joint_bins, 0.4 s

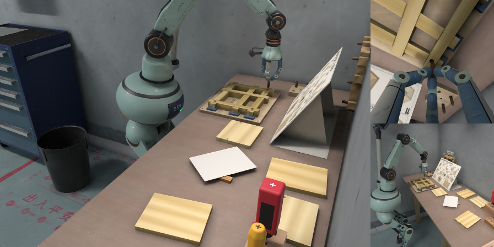R joints -22 22 103 -4 47 -66, 437 181 101, 0 0 -100, -1 100 0, 6, tips 0 -10 146, 9 6 146, -10 6 146. Torso joints 260. Base. Camera 774 -1178 620, -44 76 -48, 87 49 -2

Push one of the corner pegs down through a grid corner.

128 130 129 128 125 128 0 128 128 128 128 128 128 128 128 128 128 128 128 128
